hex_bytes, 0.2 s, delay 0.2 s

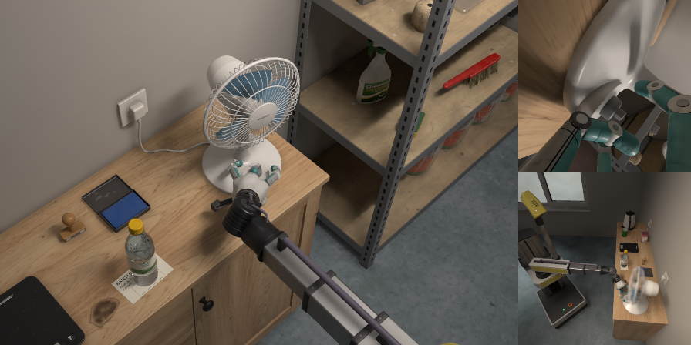R 40 1424 1106, 13 49 86, 8 -87 49, 70, tips 0 29 103, 43 25 147, -44 25 147. Camera 1464, 3 79 62, 100 -4 0

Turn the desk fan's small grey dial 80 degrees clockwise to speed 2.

7FF8046D67487FC7F881E800800800800800800800800800
